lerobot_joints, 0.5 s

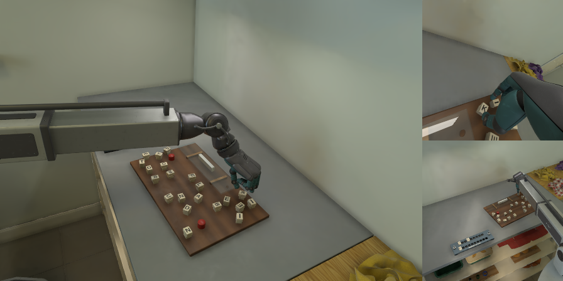R joints 27 88 270 -24 -59 42, 781 -432 59, -1 0 -100, 47 -88 0, 14, tips 15 24 122, 15 71 123, 6 37 87, -9 31 78, -18 32 70. Torso joints 631. Base. Camera 218 -823 654, 60 59 -54, 72 -69 6
{"j1.pos": 27.0, "j2.pos": 87.6, "j3.pos": 270.3, "j4.pos": -24.2, "j5.pos": -58.8, "j6.pos": 42.4, "grip.pos": 15, "thumb_x.pos": 15.0, "thumb_y.pos": 24.3, "thumb_z.pos": 121.7, "index_x.pos": 15.3, "index_y.pos": 70.6, "index_z.pos": 122.8, "middle_x.pos": 6.2, "middle_y.pos": 36.7, "middle_z.pos": 86.7, "ring_x.pos": -8.5, "ring_y.pos": 31.1, "ring_z.pos": 78.0, "little_x.pos": -18.3, "little_y.pos": 32.4, "little_z.pos": 70.1, "t1.pos": 631.3, "forward.pos": 0.0, "left.pos": 0.0, "turn_left.pos": 0.0}

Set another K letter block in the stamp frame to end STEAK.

{"j1.pos": 26.8, "j2.pos": 87.6, "j3.pos": 268.4, "j4.pos": -24.5, "j5.pos": -58.7, "j6.pos": 42.7, "grip.pos": 15, "thumb_x.pos": 15.6, "thumb_y.pos": 24.6, "thumb_z.pos": 121.7, "index_x.pos": 15.2, "index_y.pos": 70.6, "index_z.pos": 122.8, "middle_x.pos": 6.7, "middle_y.pos": 36.2, "middle_z.pos": 85.9, "ring_x.pos": -8.8, "ring_y.pos": 30.8, "ring_z.pos": 77.5, "little_x.pos": -17.9, "little_y.pos": 32.3, "little_z.pos": 70.4, "t1.pos": 631.3, "forward.pos": 0.0, "left.pos": 0.0, "turn_left.pos": 0.0}
